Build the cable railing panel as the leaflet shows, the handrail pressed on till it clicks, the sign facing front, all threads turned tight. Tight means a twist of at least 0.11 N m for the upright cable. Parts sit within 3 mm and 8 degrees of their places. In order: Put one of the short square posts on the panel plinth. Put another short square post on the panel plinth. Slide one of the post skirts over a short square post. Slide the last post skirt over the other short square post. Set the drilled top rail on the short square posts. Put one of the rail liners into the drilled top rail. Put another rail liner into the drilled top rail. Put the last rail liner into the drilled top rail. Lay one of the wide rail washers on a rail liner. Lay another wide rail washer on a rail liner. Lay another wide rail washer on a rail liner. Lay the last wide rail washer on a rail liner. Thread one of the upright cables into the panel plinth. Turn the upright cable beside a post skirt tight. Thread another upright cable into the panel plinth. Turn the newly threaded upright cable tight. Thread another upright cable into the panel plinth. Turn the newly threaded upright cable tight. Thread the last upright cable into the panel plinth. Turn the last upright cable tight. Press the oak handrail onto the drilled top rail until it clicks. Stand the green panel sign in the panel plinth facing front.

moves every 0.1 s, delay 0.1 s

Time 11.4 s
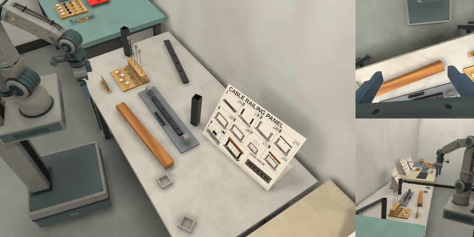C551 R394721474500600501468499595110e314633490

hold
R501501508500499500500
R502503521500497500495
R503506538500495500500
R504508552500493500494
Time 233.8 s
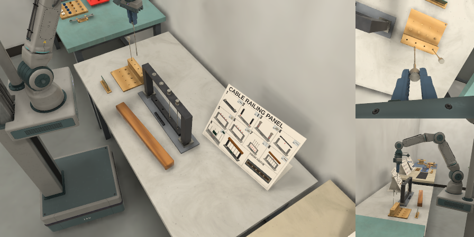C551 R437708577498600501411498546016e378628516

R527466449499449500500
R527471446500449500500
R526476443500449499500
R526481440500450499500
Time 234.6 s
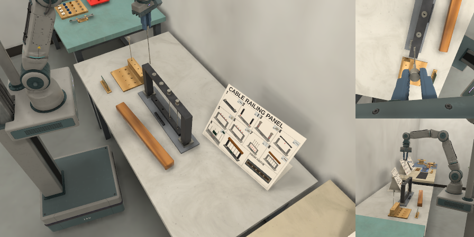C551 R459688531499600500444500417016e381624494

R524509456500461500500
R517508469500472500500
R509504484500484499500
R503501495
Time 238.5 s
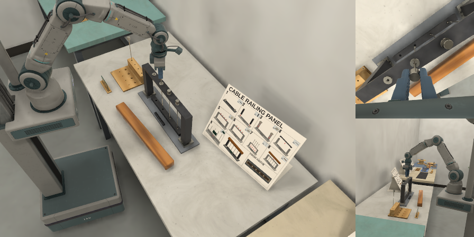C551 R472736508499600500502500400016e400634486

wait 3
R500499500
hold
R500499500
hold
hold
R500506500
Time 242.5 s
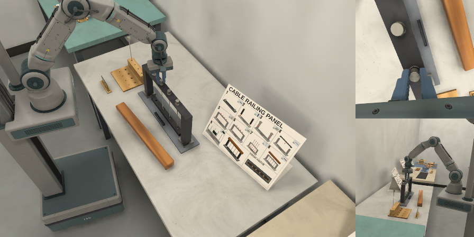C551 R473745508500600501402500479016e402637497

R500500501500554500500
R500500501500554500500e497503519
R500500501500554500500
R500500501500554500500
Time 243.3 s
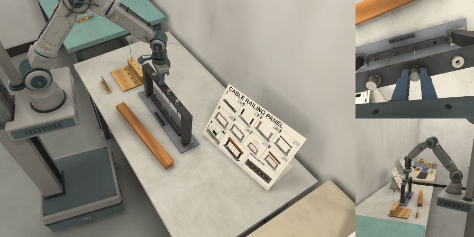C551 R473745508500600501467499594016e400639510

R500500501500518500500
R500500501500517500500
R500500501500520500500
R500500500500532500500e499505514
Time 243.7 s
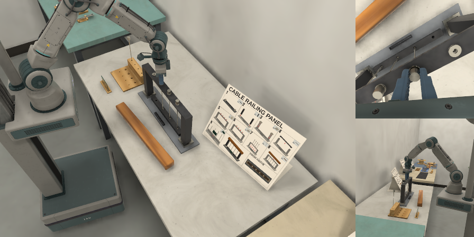C551 R473745508500600501493499600016e399640513

R500500500500545500500
R500500500499552500500
R500500500500552500500
R500500500500540500500
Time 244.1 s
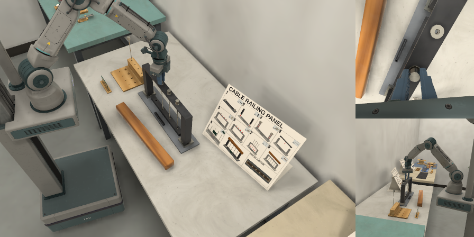C551 R473745508500600501555500584016e399642519

R500500500499527500500
R500500500500519500500
R500500500500518500500
R500500500500518500500
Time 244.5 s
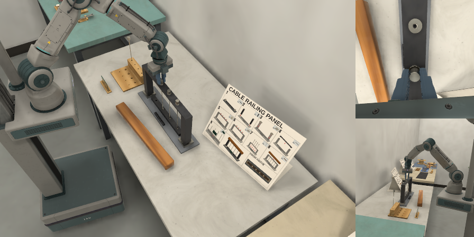C551 R473745508500600501583500556016e398644523

R500500500500520500500
R500500500500532500500
R500500500500546500500e499512518
R500500500500553500500
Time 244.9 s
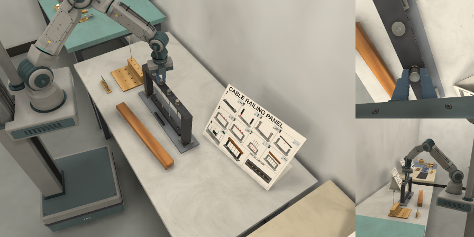C551 R473745508500600501598500519016e398646526

R500500500499554500500
R500500500499554500500
R500500500499554500500
R500500500499555500500
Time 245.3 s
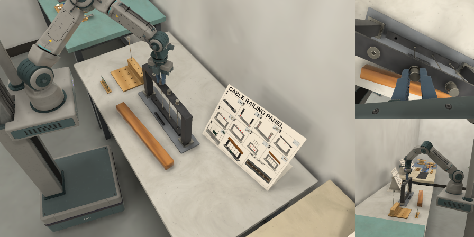C551 R473745508499600501583501445016e398652533

R499500500499555500500e499517517
R499500500499554499500
R499500500499550499500
R500500500500533500500
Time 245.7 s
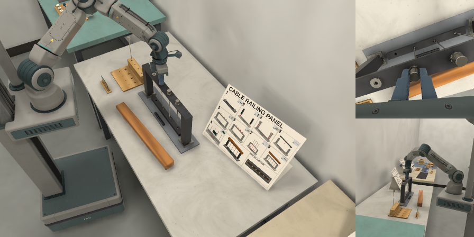C551 R473745508500600501520501402016e397658540

hold
hold
hold
R499500500500500500512
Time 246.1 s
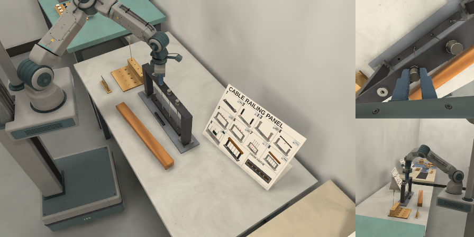C551 R473745508500600501500501400016e397660542

hold
hold
hold
R500501499500487500500
R500501499500464500500e501492493
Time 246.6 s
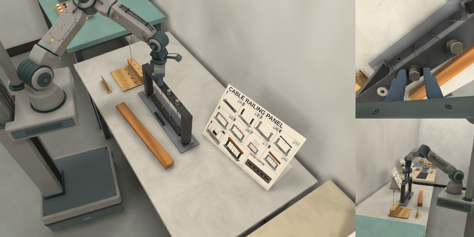C551 R473745508500600501500501400028e397660542

R500500499500446500500
R501499499500440500500
R501499500500439500500
R501500500500439500500e500486484
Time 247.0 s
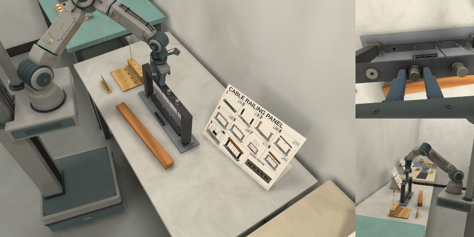C551 R473745508500600501561501421028e397655537

R500500500500440500500
R500500500500440501500
R500499500500439501500
R501500500500439500500
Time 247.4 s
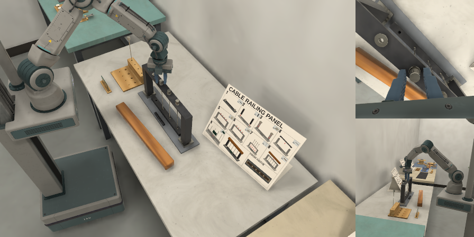C551 R473745508500600501600500497028e398649529

R500500500500440500500e501489482
R500499500500440500500
R500499500500440501500
R500500500500440501500
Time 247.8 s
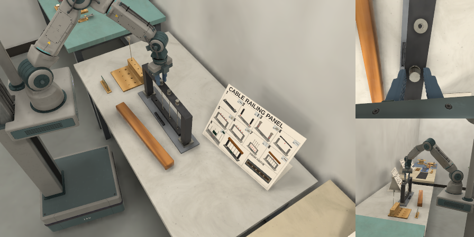C551 R473745508500600500567500575028e398644521

R500500501500439500500e502493482
R500500501500439500500
R500500501500440500500
R500500500500440501500
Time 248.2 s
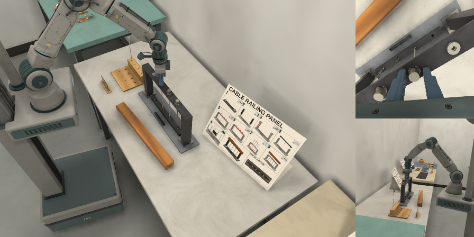C551 R473745508500600500485500599028e399640513

R499499500500440501500
R499499500500440500500e502496483
R499500500501439500500
R499500500500439501500
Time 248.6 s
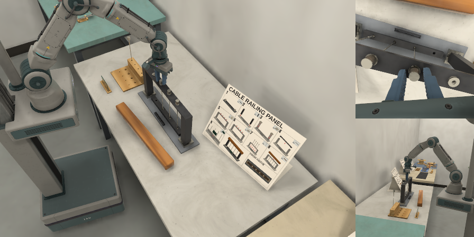C551 R473745508500600500415500552028e400638505

R500500499500440500500
R500500500500440500500
R500500500500440500500e503499485
R500500500500439500500
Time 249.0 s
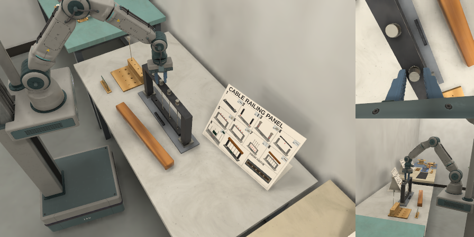C551 R473745508499600500405500468028e402637497

R500500500500439500500
R500500499500440501500
R500500499500442501500
R500500499500444500500
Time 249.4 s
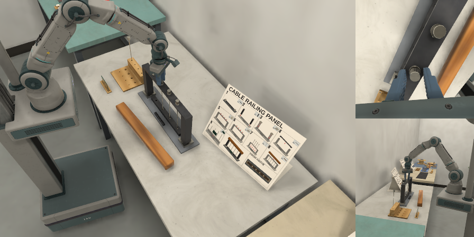C551 R472745508499600500464499407028e403637490

R499500500501453500500e506504471
R499500500501473500500
R501500499500491500500
hold
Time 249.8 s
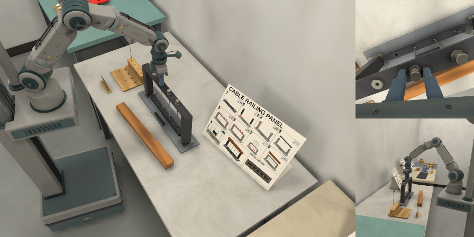C551 R472746507499600500527500404028e405638481

hold
R500499499501501500479e501501495
R500499499501504500500e501501492
R500500500500523500500e500500498
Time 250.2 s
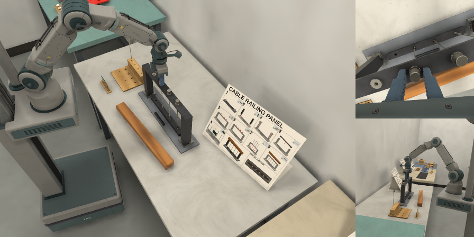C551 R473745507499600500528500404020e405639480

R499500500500541500500
R499500501500539500500
R499500501500528500500
R499500501500521500500
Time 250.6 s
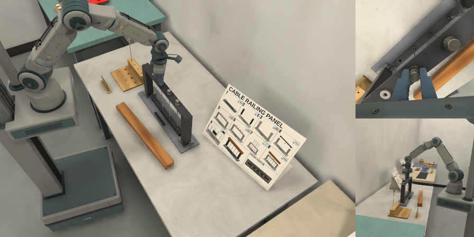C551 R473745507499600500485500401016e405638482

R499500500500519500500
R499500500500518500500
R499500501500521500500
R499500501500534500500
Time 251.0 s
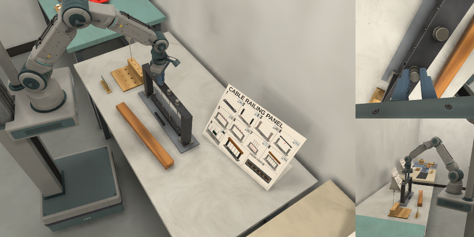C551 R473745507499600500458500409016e405638484

R499500501500547500500
R500500501500555500500
R500500501500556500500
R500500501500557500500
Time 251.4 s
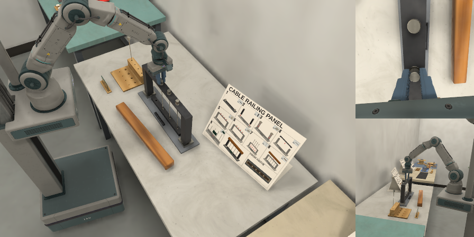C551 R473745507499600500413500451016e404637489

R500500501500557500500
R500500501500557500500
R500500501500556500500
R500500501500556500500
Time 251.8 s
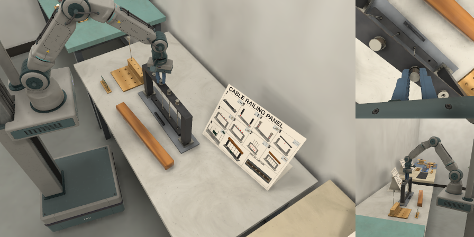C551 R473745508500600500405499530016e402637495

R500500501500557500500
R500500501500557500500
R500500501500557500500e497504521
R501500500500557500500
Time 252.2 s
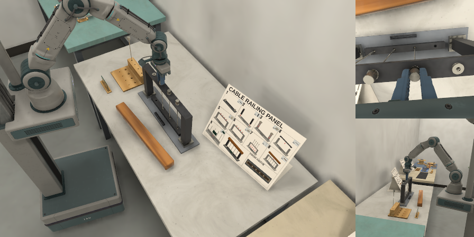C551 R473745508500600501457499590016e401638502

R501500500499556500500
R501500500499556500500
R500500500500557500500
R500500500500557499500
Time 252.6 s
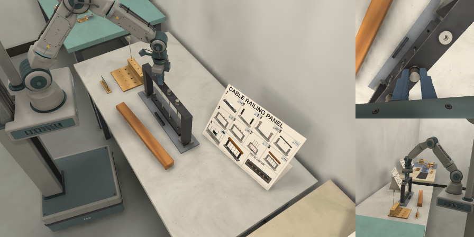C551 R473745508499600501536500593016e400640510

R500500500499557500500
R500500500499557500500
R500500500500556500500
R500500500500556500500
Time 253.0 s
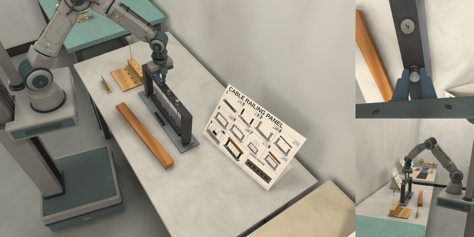C551 R473745508499600501593500536016e399642517

R500500500499557500500
R500500500499557500500e498512522
R500500500499557500500
R500500500499556500500
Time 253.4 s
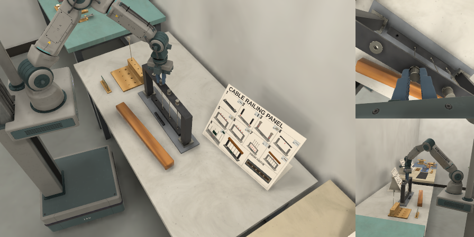C551 R473745508499600501590501457016e398646525

R499500500500556499500
R499500500499557499500e498518524
R499500500499553500500
R499500500499534500500
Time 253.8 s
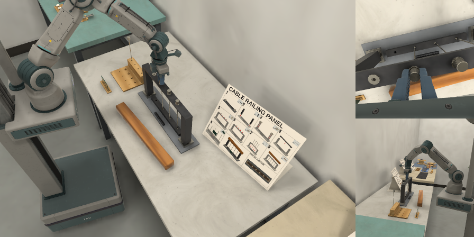C551 R473745508500600502530502405016e397652533

R499500500500513500500
hold
hold
R499500500500500500512
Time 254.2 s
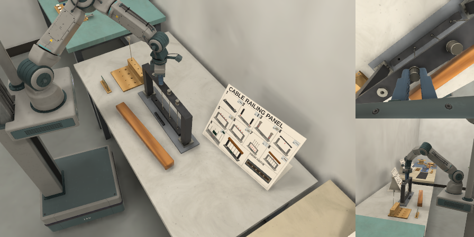C551 R473745508500600501500501400016e397655537

hold
hold
hold
R500500499500487500500
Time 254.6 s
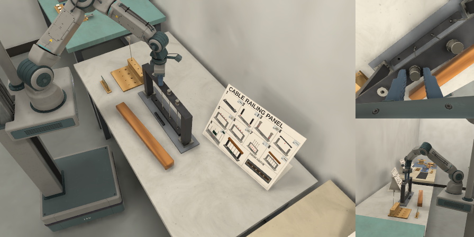C551 R473745508500600501500501400028e397655537

R500500499500463500500
R501500499500446500500e501488486
R501500499500440501500
R500500500500440500500
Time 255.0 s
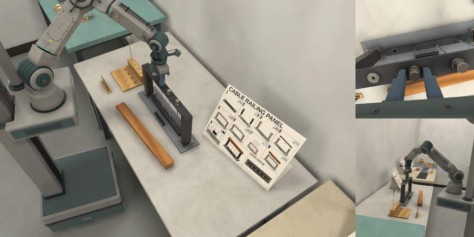C551 R473746508500600501552501415028e397651533

R500499500500439500500
R500499500500439500500
R501500500500440500500
R501500500500440500500
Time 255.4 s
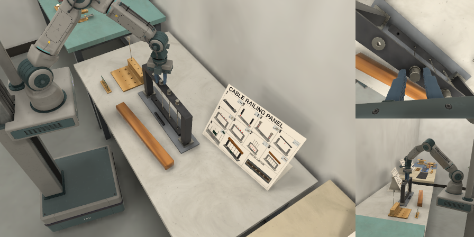C551 R473746508500600500599500486028e398646525

R500499500500440501500e502492483
R500499500500439501500
R500500501500439501500
R500500500500440500500
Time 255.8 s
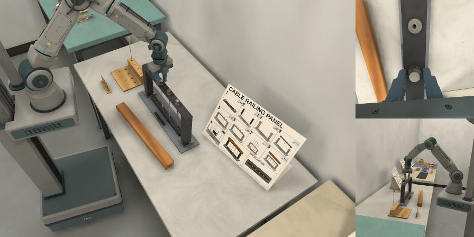C551 R473746508500600500574500567028e399642517

R500500500501440500500
R500500500500440501500
R501500500500440500500
R500500501500439500500e502496484
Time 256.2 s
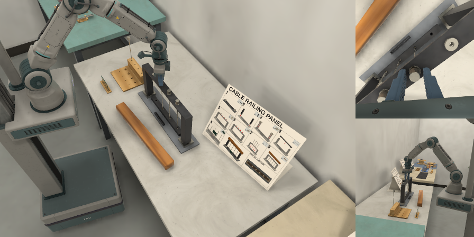C551 R473745508500600500496500600028e400639508

R499500500500439500500
R499499500500440500500
R500500500500440501500
R500500500500440501500
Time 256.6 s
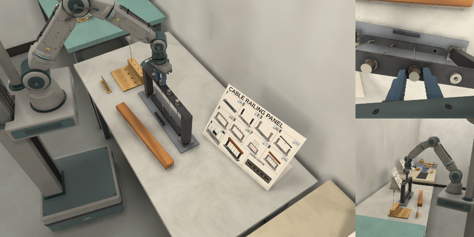C551 R473745508500600500421500561028e401637501

R499500500500439500500
R499500500500439500500
R499500500500440500500e502500485
R500500500500440500500
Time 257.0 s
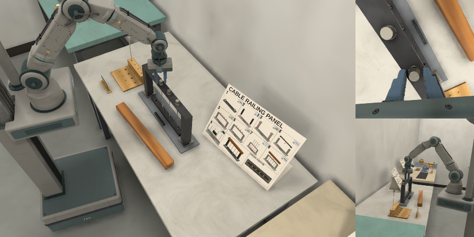C551 R472746508500600500402499478028e403637493

R500500500500440500500
R500500499500440501500
R500500499500440501500
R500500499501439500500
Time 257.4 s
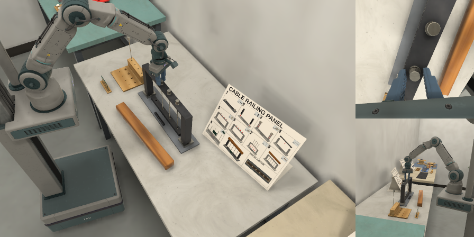C551 R473746508499600499454499411028e404638486

R499500499501439500500
R500499499500453500500e504505481
R501500500500476500500
hold
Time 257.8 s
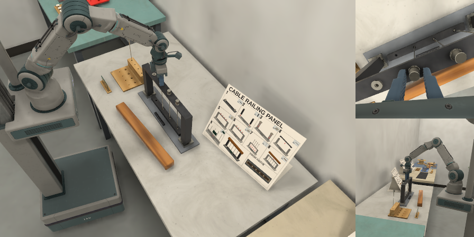C551 R472746507499600499527500404028e406639478

hold
hold
R500499500500501500479
Re501501496
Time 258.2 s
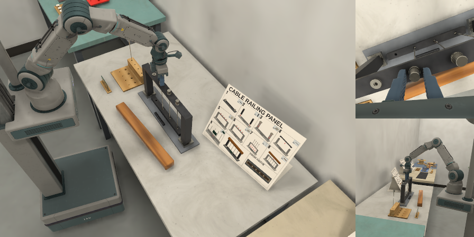C551 R473746507499600500528500404023e406640477

R499499500500500500500
hold
R499499500500512500500e500500499
R499499500500534500500
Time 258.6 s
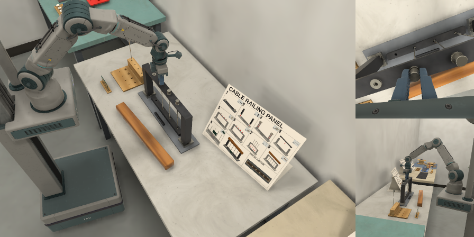C551 R473746507499600500527500404016e407640476

R499499501500550500500
R499499501500556500500
R499499501500557500500
R499499501500557500500
